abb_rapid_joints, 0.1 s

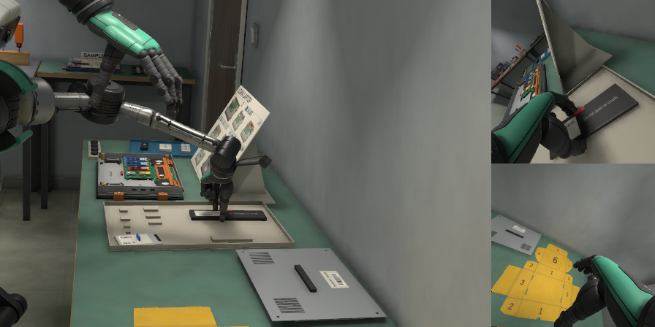R joints 8 136 41 107 121 -74 43, 438 -196 443, 0 0 -100, 100 0 0, 96, tips 15 -12 123, 21 106 124, 4 106 125, -13 107 122, -28 104 102. L joints 93 61 -100 72 58 -92 119, 527 537 19, -1 2 -100, 24 -97 -2, 54, tips 15 -11 125, 24 -80 126, 7 -81 125, -10 -40 66, -21 -39 59. Torso joints 210. Base. Camera 650 -1222 658, -4 96 -27, 99 6 8
T_ROB_R: MoveAbsJ [7.7,136.1,41.0,107.0,121.4,-73.9,42.9], vmax, fine, tool0;
T_ROB_R: g_MoveTo 96.0;
T_ROB_R: Set_thumb [15.0,-12.0,123.1];
T_ROB_R: Set_index [21.1,105.6,124.2];
T_ROB_R: Set_middle [3.9,106.3,125.3];
T_ROB_R: Set_ring [-12.5,106.7,121.6];
T_ROB_R: Set_little [-28.1,104.4,102.2];
T_ROB_L: MoveAbsJ [93.3,60.7,-100.3,72.0,58.2,-92.3,119.2], vmax, fine, tool0;
T_ROB_L: g_MoveTo 54.2;
T_ROB_L: Set_thumb [15.2,-11.0,124.5];
T_ROB_L: Set_index [24.2,-79.7,125.7];
T_ROB_L: Set_middle [6.6,-80.7,125.1];
T_ROB_L: Set_ring [-9.8,-40.2,65.9];
T_ROB_L: Set_little [-21.5,-38.9,59.4];
Set_torso [209.7];
Set_base [0.0,0.0,0.0];

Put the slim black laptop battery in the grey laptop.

T_ROB_L: MoveAbsJ [93.3,60.7,-100.3,71.9,58.2,-92.3,119.2], vmax, fine, tool0;
T_ROB_L: g_MoveTo 36.2;
T_ROB_L: Set_thumb [16.2,-37.0,120.5];
T_ROB_L: Set_index [22.2,-67.7,123.7];
T_ROB_L: Set_middle [5.6,-66.7,122.1];
T_ROB_L: Set_ring [-9.8,-40.2,63.0];
T_ROB_L: Set_little [-20.5,-38.9,56.4];
Set_base [0.0,0.1,0.0];
